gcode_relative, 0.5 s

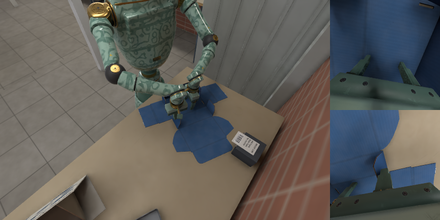R 513 -103 61, -1 -1 -100, -19 -98 1, 0. L 446 49 15, -2 -7 -100, -98 21 0, 79. Base. Camera 916 -412 836, -50 30 -81, 54 84 -2

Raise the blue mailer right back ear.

T1 G91 G1 X5.5 Y30.3 Z-39.0 A0.0 B0.0 C0.0 S0.3
T2 G91 G1 X0.0 Y0.0 Z0.0 A0.0 B0.0 C0.0 S79.2
M100 (base) 0.0 -0.1 -0.1
